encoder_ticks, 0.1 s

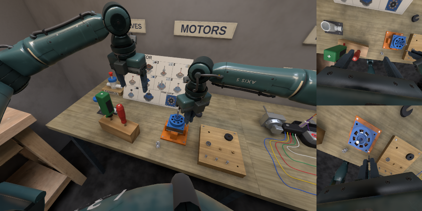R joints 95 23 -93 97 -85 88 -139, 447 -51 156, -1 0 -100, 53 -85 0, 8. L joints 97 41 -76 100 94 -102 47, 475 170 271, 12 -3 -99, -22 -97 0, 85. Torso joints 373. Base. Head 10 41. Camera 112 15 509, 74 13 -66, 17 -99 0
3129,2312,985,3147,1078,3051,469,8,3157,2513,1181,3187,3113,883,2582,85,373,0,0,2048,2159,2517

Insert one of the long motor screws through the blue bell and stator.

3115,2282,978,3116,1062,3037,467,0,3149,2613,1205,3223,3110,880,2505,85,373,0,0,2048,2159,2517
